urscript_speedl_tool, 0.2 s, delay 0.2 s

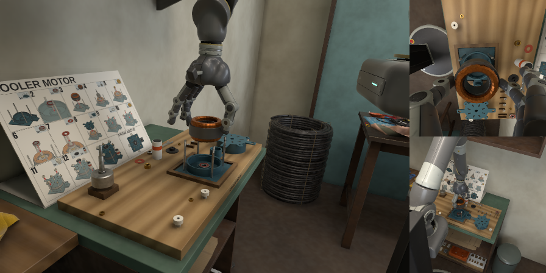R 16 208 702, 0 100 0, -87 0 50, 88, tips 0 -58 176, 30 95 177, 0 53 178, -30 95 177. Camera 379, 2 34 94, 100 -6 0

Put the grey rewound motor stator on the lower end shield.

speedl(in_tool([-0.001, 0.002, 0.002, 0.00, 0.00, 0.00]), a=5)
rq_move(133)
set_thumb([0.000, 0.000, 0.000])
set_index([0.000, 0.000, 0.000])
set_middle([0.000, 0.000, 0.000])
set_ring([0.000, 0.000, 0.000])
